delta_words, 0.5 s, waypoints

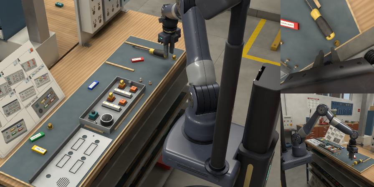R 121 1221 1771, -1 100 -1, 73 1 68, 26. Base. Camera 1293, -1 64 77, 100 2 0

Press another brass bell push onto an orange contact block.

R right 31 down 17 away 27 cw 1
